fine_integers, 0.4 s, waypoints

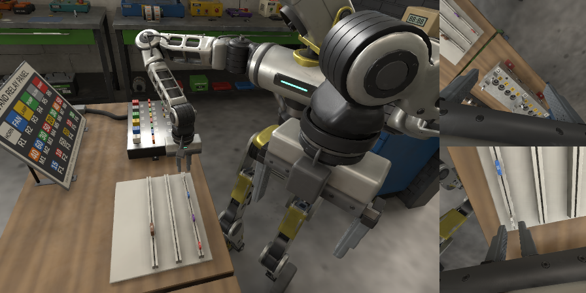R 279 -236 45, 0 0 -100, 83 -55 0, 20. L 464 192 368, 0 0 -100, 0 100 0, 110. Base. Camera 695 229 634, -62 -48 -62, -65 75 8
27877,-23640,4488,27657,14855,-81,2016,46431,19205,36777,3,-31413,-3,11000,0,0,0

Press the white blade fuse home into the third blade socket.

28028,-23509,3688,27592,15043,18,2016,46428,19199,36792,1,-31413,4,11000,0,-1,10
